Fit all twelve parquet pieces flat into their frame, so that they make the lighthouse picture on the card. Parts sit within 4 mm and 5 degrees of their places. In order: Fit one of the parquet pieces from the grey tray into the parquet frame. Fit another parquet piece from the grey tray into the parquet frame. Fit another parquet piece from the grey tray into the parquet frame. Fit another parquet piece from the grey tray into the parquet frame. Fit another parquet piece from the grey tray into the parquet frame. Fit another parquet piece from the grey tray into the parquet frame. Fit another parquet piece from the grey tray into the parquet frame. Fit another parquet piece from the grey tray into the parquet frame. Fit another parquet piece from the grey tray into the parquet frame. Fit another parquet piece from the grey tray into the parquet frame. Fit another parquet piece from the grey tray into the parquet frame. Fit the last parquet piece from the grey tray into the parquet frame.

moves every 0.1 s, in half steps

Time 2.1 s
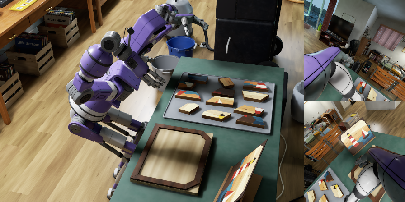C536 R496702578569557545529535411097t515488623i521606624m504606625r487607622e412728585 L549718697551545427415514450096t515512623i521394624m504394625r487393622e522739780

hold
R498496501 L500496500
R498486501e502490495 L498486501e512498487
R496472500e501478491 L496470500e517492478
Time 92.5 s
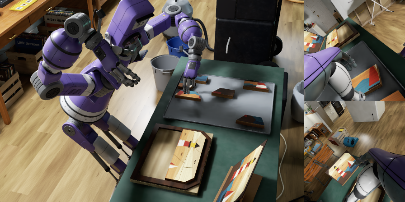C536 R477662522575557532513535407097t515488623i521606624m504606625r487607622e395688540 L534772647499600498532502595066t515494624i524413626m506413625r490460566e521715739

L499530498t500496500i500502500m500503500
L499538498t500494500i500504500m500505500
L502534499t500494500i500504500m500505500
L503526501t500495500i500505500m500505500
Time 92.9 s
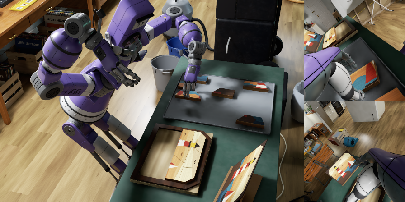C536 R477662522575557532513535407097t515488623i521606624m504606625r487607622e395688540 L534779647499600498532502595057t515489624i524416626m506417625r490460566e522717738

L500516500t500496500i500505500m500505500
Lt500496500i500505500m500505500
Lt500501500i500505500m500499500
Lt501493499i499503499m500503499
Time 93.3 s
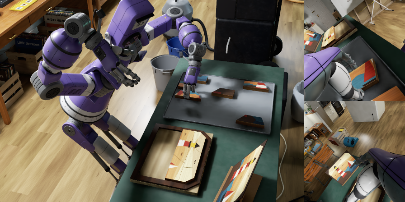C536 R477662522575557532513535407097t515488623i521606624m504606625r487607622e395688540 L534780647499600498532502595052t515487624i524421626m506420625r490460566e522718738

Lt501484498i499506499m500507498r500500497
Lt502477497i499509499m500510498
L500494500m500510498r500500497
L500484500t501478496i499512499m500512498r500500497
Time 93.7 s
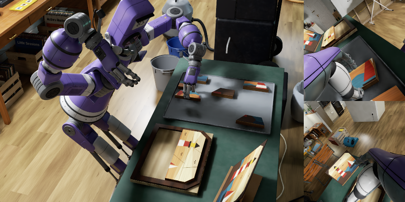C536 R477662522575557532513535407097t515488623i521606624m504606625r487607622e395688540 L534780647499600498532502595049t515485624i524420625m506420625r490460563e522718738

L500466500
L501454497r500500497e496476500
L510452483499492496500e501474493
L523454467497482493500r500499497e507476486
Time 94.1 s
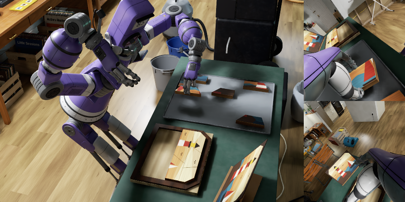C536 R477662522575557532513535407097t515488623i521606624m504606625r487607622e395688540 L535772646501600498530502595049t515485624i524421626m506421625r490459559e521714738

L529456449492474490500e511470478
L529456439489470489500e513464473
L525458434487466488500r500499498
L522462433487466488500
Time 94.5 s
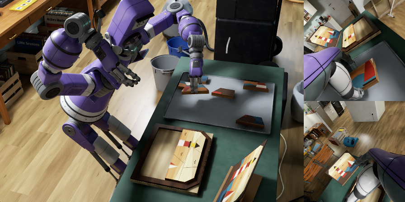C536 R477662522575557532513535407097t515488623i521606624m504606625r487607622e395688540 L541763634509599492509507599049t515485624i524421626m506421625r490458557e524707733

L515466431485464491500e518472458
L511470431484464493500e520480458
L508474430483464496500e522482452
L507478432482466499500e521482446
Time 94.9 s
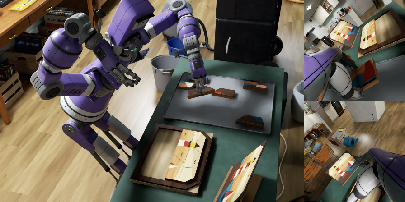C536 R477662522575557532513535407097t515488623i521606624m504606625r487607622e395688540 L544757619517598486484517597049t515485624i524421626m506421625r490458556e528702723

L503482432483466500500
L499484434486464502500
L497486434486462503500
L495488435485462506500
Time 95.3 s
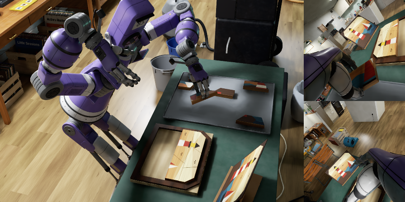C536 R477662522575557532513535407097t515488623i521606624m504606625r487607622e395688540 L545753605519596480460526588049t515485624i524421626m506421625r490458556e534701710

L494492438488464507500
L491496439491464510500e516498416
L488500442494464511500e509490415
L486502445494464511500e504494414
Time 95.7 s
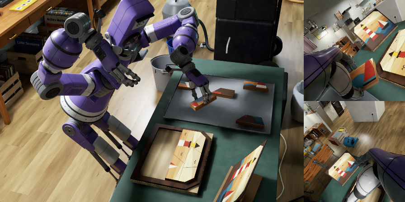C536 R477662522575557532513535407097t515488623i521606624m504606625r487607622e395688540 L543752592518596479437528572049t515485624i524421626m506421625r490458556e537701694

L485504448496464512500e499494412
L483508453499464513500e493494414
L480510456501464513500
L478514461503464512500
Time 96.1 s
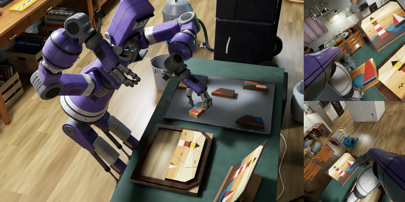C536 R477662522575557532513535407097t515488623i521606624m504606625r487607622e395688540 L539754582514597481418522553049t515485624i524421626m506421625r490458556e536700676

L475518469505464513500
L472522474505464513500
L471526482507466512500
L468532491512466513500
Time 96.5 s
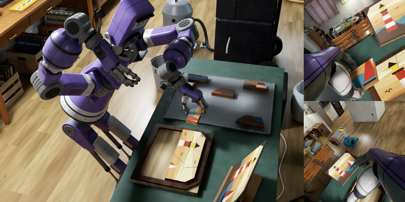C536 R477662522575557532513535407097t515488623i521606624m504606625r487607622e395688540 L534758577509599488405512530049t515485624i524421626m506421625r490458556e532701660

L465538503513466512500e491546445
L462542513513468510500e497562454
L469538519509476507500e499552470
L475530519508484503500e498528484
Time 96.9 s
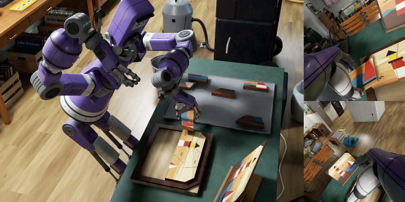C536 R477662522575557532513535407097t515488623i521606624m504606625r487607622e395688540 L526767579503600498400503509049t515485624i524421626m506421625r490458556e531711651

L484518513505492502500e496508489
Le498504494
hold
hold
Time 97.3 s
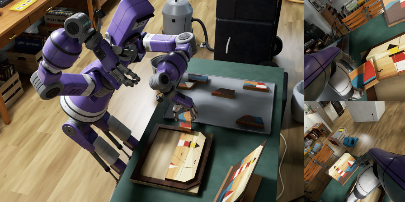C536 R477662522575557532513535407097t515488623i521606624m504606625r487607622e395688540 L524769581502600500400502505049t515485624i524421626m506421625r490458556e531713650

B500499499
B500495493
B501488481
B502480467
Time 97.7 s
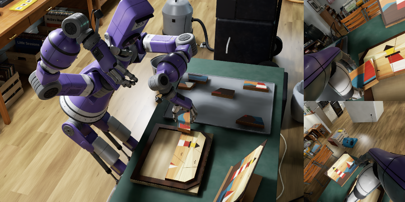C536 R474662520576557530511535407097t515488623i521606624m504606625r487607622e392688539 L522769577502600500400502508049t515485624i524421626m506421625r490458556e530713645

B503474456
B503470451
B503468449
B503469451
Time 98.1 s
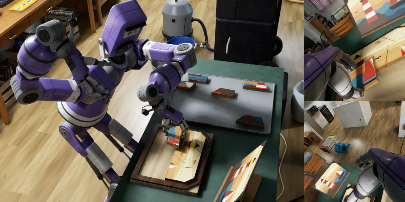C536 R453662502579557520498535406097t515488623i521606624m504606625r487607622e375688533 L509769553502600500402502521049t515485624i524421626m506421625r490458556e527713620

B503474458
B502482469
B501490482
hold
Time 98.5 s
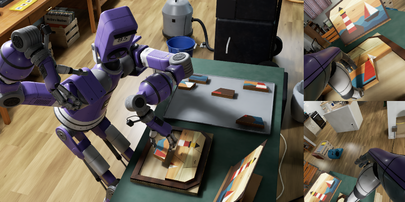C536 R437662492581557512489535407097t515488623i521606624m504606625r487607622e363688531 L498769537502600500405502530049t515485624i524421626m506421625r490458556e522713602

hold
hold
hold
hold
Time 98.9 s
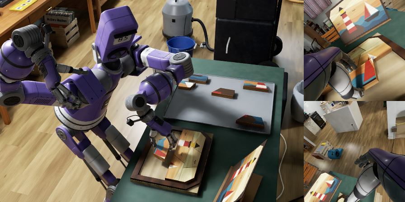C536 R437662493581557512489535407097t515488623i521606624m504606625r487607622e363688531 L498769538502600500405502530049t515485624i524421626m506421625r490458556e522713603

hold
hold
L500518500497500499500
L500534500
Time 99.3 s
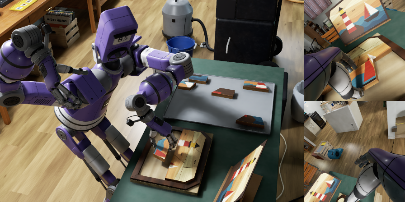C536 R437662493581557512489535407097t515488623i521606624m504606625r487607622e363688531 L498770538502600499405502530049t515485624i524421626m506421625r490458556e522713603

L500538500497502499500
L500532500e504528499
L500520500i500511498m499512497r500499500e504532499
L500512500t501483498i500508499m499509498e501526497
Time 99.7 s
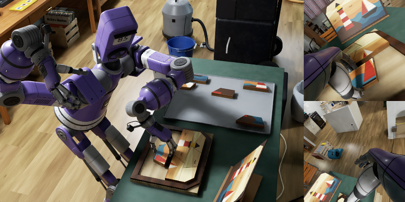C536 R437662493581557512489535407097t515488623i521606624m504606625r487607622e363688531 L498777538503600498405503531049t515485624i524421626m506421625r490457556e523719602

L500506500t500494500i500503500m500503500r499500500e503514501
Lt500501500i499499500m501500500r500501500
L500502500t500501500i499499500m500499500
Lt500501500i500498500m500498500
Lt500502500i500498500m500497500
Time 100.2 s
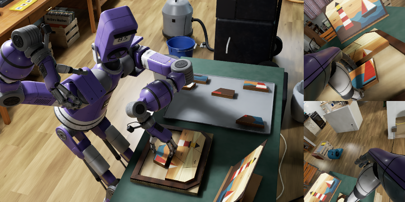C536 R437662493581557512489535407097t515488623i521606624m504606625r487607622e363688531 L498778538503600498405503531054t515488625i524419626m506419626r490458556e523721602

Lt500503500i500496500m500496500
Li500497500
Lm500496500
Lm500496500
L502500499499500498500m500496500
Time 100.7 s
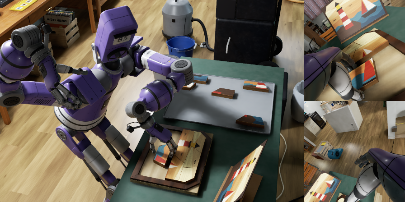C536 R437662493581557512489535407097t515488623i521606624m504606625r487607622e363688531 L498777538503600498405503531059t515490625i524416626m506417625r490458556e523721602

L500496500497500488500m500496500
L496494501494500479500m500496500
L494492502491500471500m500496500e478502479
L496492501490500470500m500501500r500501503e478514479
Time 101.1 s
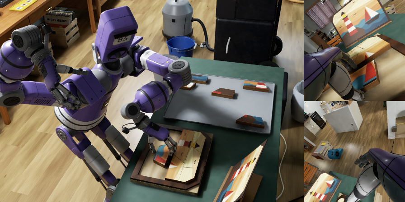C536 R437662493581557512489535407097t515488623i521606624m504606625r487607622e363688531 L498776538519598493407520530061t515490625i524416626m506413625r490458556e520720600

L509496496494500479500m500503500r500501505e492524490
L521500494r500501505e506526504
L525502492r500501506e513520512
L521500494
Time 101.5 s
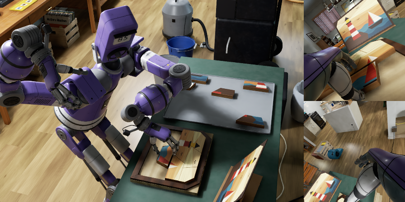C536 R437662493581557512489535407097t515488623i521606624m504606625r487607622e363688531 L502776536525596491408526530060t515491625i524416626m506416625r490460563e520725600

L513500495
L507500497
hold
Lt501498500
hold
Lt501497500
hold
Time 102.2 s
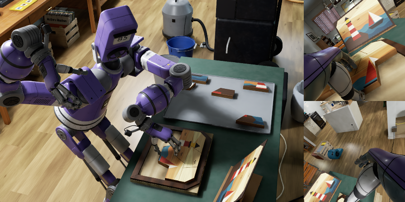C536 R437662493581557512489535407097t515488623i521606624m504606625r487607622e363688531 L503776536525596491408526530061t515492624i524416626m506416625r490460564e521725600

L498492501t501496500
L496484501499498498500t501500500i500497500m500497500
L494470502r500500501
L496460501497498499500t500501500
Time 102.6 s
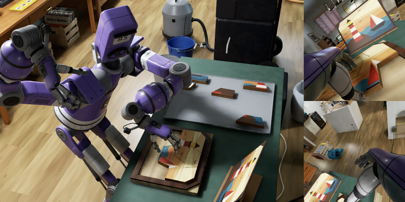C536 R437662493581557512489535407097t515488623i521606624m504606625r487607622e363688531 L502771536526596491408527529063t516492624i524413626m506413625r490460565e521724600

L516458498491494499500t499502500r500500501
L539462495481488497500r500500501
L557464503474482495500e524482527
L568466514471478492500e529478536
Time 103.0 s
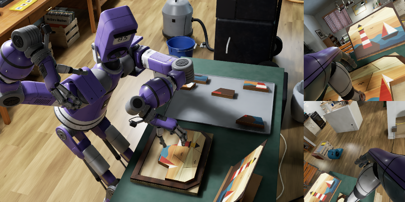C536 R437662493581557512489535407097t515488623i521606624m504606625r487607622e363688531 L511763536530593480407533516065t515493624i524413626m506413625r490460566e524720603

L575468526470478490500e533464545
L581470536470478490500e530442553
L586476547470476490500e524434555
L586478554472476490500e529456562
